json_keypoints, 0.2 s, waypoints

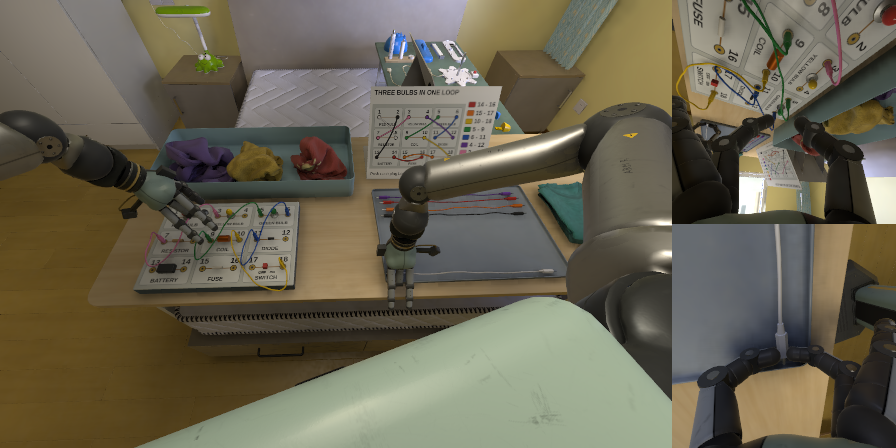R 371 -275 8, -10 3 -99, -95 28 11, 5, tips 0 -13 128, 23 98 133, 0 10 130, -23 98 133. L 633 168 176, 10 -49 -86, 98 19 0, 23, tips 0 21 144, 23 -102 129, 0 -19 147, -23 -100 132. Base. Head -19 54. Camera 125 -23 685, 55 -19 -81, -32 -95 0
{"right": {"points": [383.6, -278.4, 126.9, 383.4, -278.7, 6.2, 359.2, -271.5, 8.9], "thumb": [0.0, -13.0, 128.5], "index": [23.0, 97.8, 133.3], "middle": [0.0, 10.1, 130.2], "ring": [-23.0, 98.1, 133.1]}, "left": {"points": [621.2, 226.6, 279.8, 654.0, 171.6, 176.1, 612.1, 163.5, 175.9], "thumb": [0.0, 21.2, 144.4], "index": [23.0, -102.2, 129.3], "middle": [0.0, -19.2, 146.6], "ring": [-23.0, -99.6, 131.8]}, "base": [0.0, 0.0, 0.000], "head": [-0.323, 0.944]}

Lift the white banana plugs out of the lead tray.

{"right": {"points": [383.5, -278.1, 133.4, 381.0, -277.6, 13.0, 361.9, -271.9, 15.1], "thumb": [0.0, -10.8, 127.4], "index": [23.0, 91.8, 138.3], "middle": [0.0, 5.5, 127.9], "ring": [-23.0, 90.9, 139.1]}, "left": {"points": [619.9, 226.8, 280.0, 653.5, 171.9, 176.5, 611.6, 163.4, 176.3], "thumb": [0.0, 21.1, 144.8], "index": [23.0, -102.1, 129.2], "middle": [0.0, -19.1, 146.7], "ring": [-23.0, -103.9, 127.6]}, "base": [0.4, -0.6, 0.001], "head": [-0.321, 0.944]}
